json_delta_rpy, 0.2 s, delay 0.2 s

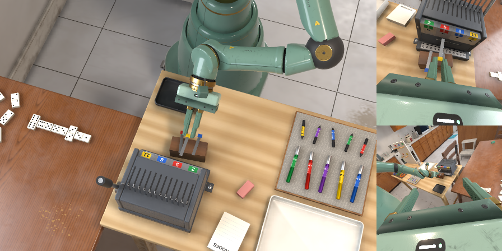R 379 -97 383, 27 90 -33, 95 -31 -9, 110. L 456 384 86, 66 43 -62, 55 -84 1, 11. Camera 785 836 1361, -24 -34 -91, -79 62 -2

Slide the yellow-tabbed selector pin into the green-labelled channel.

{"left": {"position": {"x": -3.5, "y": 11.4, "z": 0.4}, "grip": 0.00}}
